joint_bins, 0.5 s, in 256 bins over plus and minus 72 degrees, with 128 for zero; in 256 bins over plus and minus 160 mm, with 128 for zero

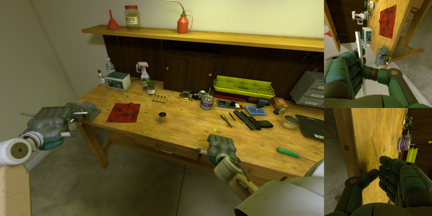R joints -31 21 121 -27 -55 63, 337 -515 53, 59 -58 -56, 40 -39 83, 0, tips 0 -9 179, 43 14 183, 14 14 183, -14 14 183, -43 14 183. L joints 19 6 108 23 -64 -14, 669 138 249, 81 -36 -46, -42 19 -89, 0, tips 0 -29 148, 43 -48 185, 14 -48 185, -14 -48 185, -43 -48 185. Torso joints 687. Camera 91 -41 695, 68 -35 -65, -46 -89 0

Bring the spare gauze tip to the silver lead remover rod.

128 128 128 128 128 128 0 128 127 129 128 129 129 128 129 129 128 129 129 128 129 129 128 128 128 128 128 128 0 128 128 128 128 128 128 128 128 128 128 128 128 128 128 128 128
